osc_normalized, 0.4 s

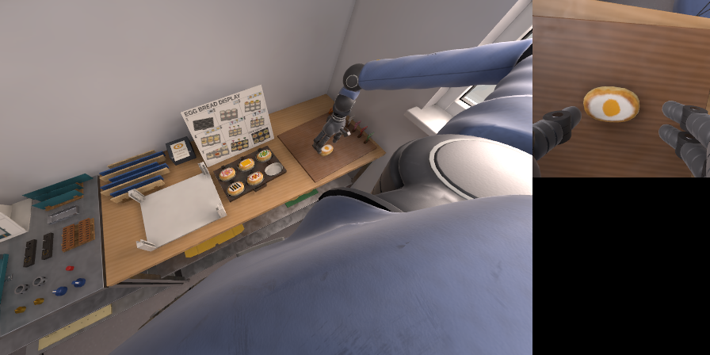R 499 -641 89, 0 0 -100, 0 100 0, 94, tips 0 -59 177, 15 58 178, -15 58 178. Base. Head -31 60. Camera 111 -45 860, 43 -25 -87, -51 -86 0

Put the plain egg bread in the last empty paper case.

[-0.009, -0.098, -0.002, 0.000, 0.000, 0.000, -0.25, 0.000, 0.000, 0.000, 0.000, 0.000, 0.000, 0.000, 0.000, 0.000, 0.000, 0.000, 0.000, 0.000, 0.000]
